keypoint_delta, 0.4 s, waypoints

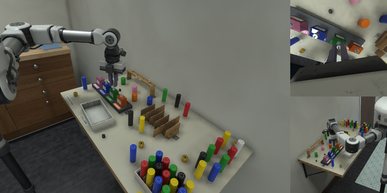R -129 418 711, -1 100 0, 97 1 -25, 13. Base. Camera 521, 4 56 83, 100 -7 0

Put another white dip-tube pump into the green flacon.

R500513500512499496487499503 B500500500
